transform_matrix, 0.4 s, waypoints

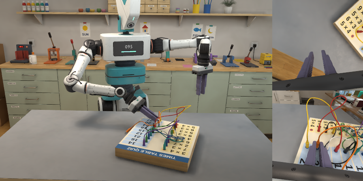R 532 70 79, 50 69 -52, 81 -59 0, 10. L 481 359 201, 0 0 -100, 34 -94 0, 28. Base. Camera 1744 -385 660, -92 25 -30, 26 97 1
right matrix: 0.306 0.809 0.502 0.532 0.421 -0.588 0.691 0.070 0.854 0.000 -0.520 0.079; gripper: 0.010
left matrix: 0.942 0.336 0.002 0.481 0.336 -0.942 -0.001 0.359 0.001 0.002 -1.000 0.201; gripper: 0.028
base: 0.000 0.000 0.000

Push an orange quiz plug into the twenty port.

right matrix: 0.314 0.808 0.498 0.530 0.428 -0.589 0.686 0.068 0.847 -0.002 -0.531 0.056; gripper: 0.000
left matrix: 0.941 0.337 0.003 0.482 0.337 -0.941 -0.002 0.358 0.002 0.003 -1.000 0.201
